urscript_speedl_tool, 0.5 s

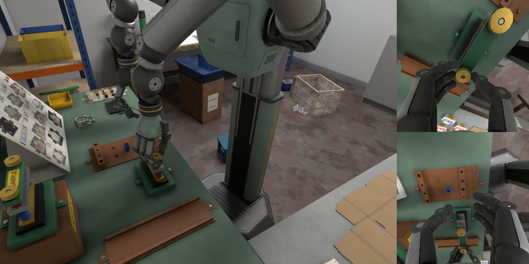R -225 415 747, -1 100 0, 87 0 49, 39, tips 0 -29 145, 23 28 147, 0 28 147, -23 28 147. L -123 461 530, -1 100 -3, 58 3 82, 27, tips 0 24 145, 23 -18 147, 0 -21 147, -23 -20 146. Base. Camera 600, 0 58 81, 100 0 0

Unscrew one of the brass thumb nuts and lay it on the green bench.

speedl(in_tool([0.000, 0.000, 0.000, 0.00, 0.00, 0.00]), a=5) # right
rq_move(177) # right
set_thumb([0.000, 0.000, 0.000]) # right
set_index([0.000, 0.000, 0.000]) # right
set_middle([0.000, 0.000, 0.000]) # right
set_ring([0.000, 0.000, 0.000]) # right
speedl(in_tool([0.002, 0.001, 0.001, 0.01, -0.02, -0.58]), a=5) # left
rq_move(240) # left
set_thumb([0.000, -0.073, -0.035]) # left
set_index([0.000, 0.034, -0.014]) # left
set_middle([0.000, 0.043, -0.015]) # left
set_ring([0.000, 0.033, -0.015]) # left
set_base([0.000, 0.000, 0.000])
